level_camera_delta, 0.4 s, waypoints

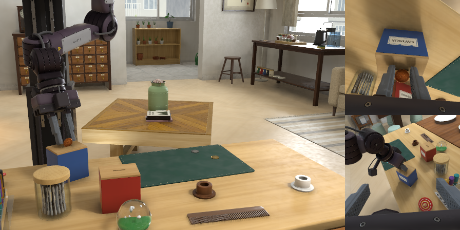R -533 121 879, 90 43 6, -1 16 -99, 110. L -274 316 912, 27 92 -29, 73 0 68, 24. Base. Camera 419, 0 26 96, 100 -1 0

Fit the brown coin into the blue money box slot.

R500500500500500500500 L498502499500500500495 B500500500
